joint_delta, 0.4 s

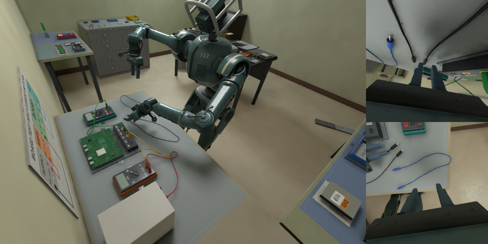R joints 105 67 -93 124 -84 91 -132, 385 -263 200, 10 2 -99, 16 -99 0, 46. L joints 65 22 -85 92 -123 42 14, 515 -71 42, 35 -61 -71, 87 50 0, 21. Torso joints 366. Base. Camera 741 715 709, -46 -59 -66, -82 57 6

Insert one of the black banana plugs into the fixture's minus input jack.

L494500498498492495499500 B500500500
